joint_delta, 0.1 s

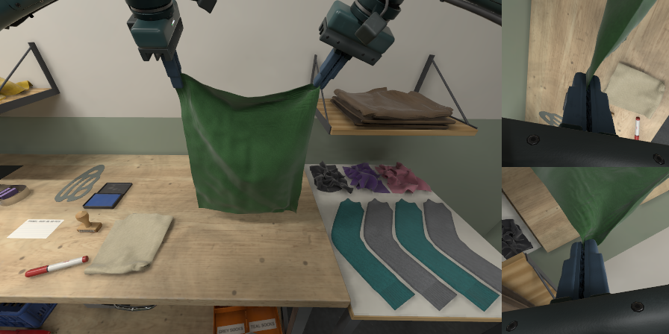R joints 121 35 -90 74 -72 82 -131, 572 -147 1108, 40 32 -86, 1 93 36, 2. L joints 120 26 -87 71 -87 98 -45, 570 153 1109, 40 1 -92, -92 1 -40, 2. Torso joints 499. Base. Head 0 34. Camera 118 0 1200, 83 0 -56, 0 -100 0

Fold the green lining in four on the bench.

R483488508460505490402498 L493485497466489486480498 T501 B500500500
